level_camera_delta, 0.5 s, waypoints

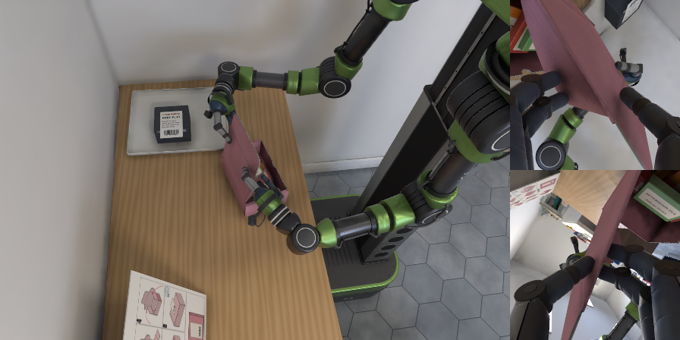R -35 940 690, 27 34 -90, 66 62 43, 4, tips 0 -8 143, 12 18 145, -12 7 144. L 36 932 555, -34 33 88, -68 -73 2, 55, tips 0 35 145, 12 -41 147, -12 -34 147. Base. Camera 1123, 4 85 53, 100 -4 0

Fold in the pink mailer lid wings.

R500500499500500500496t500517491i500485495m500488495 L492507494504503484491t500491500i500500499m500500500 B500500500
